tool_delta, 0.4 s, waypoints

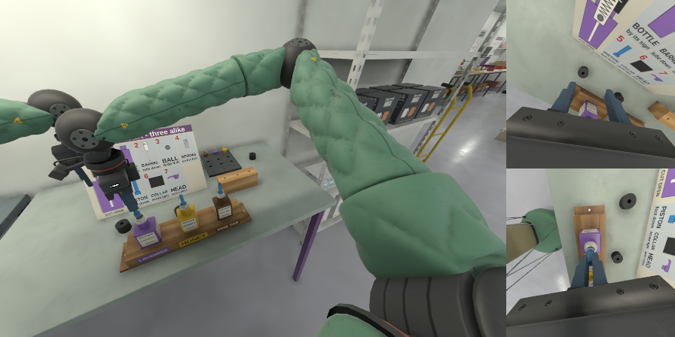R -323 343 315, 0 100 0, -59 0 81, 8. L -468 329 413, 0 100 0, 69 0 72, 54. Base. Camera 541, 0 58 82, 100 -1 0

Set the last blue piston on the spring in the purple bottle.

R500500507500500500498 L500500500
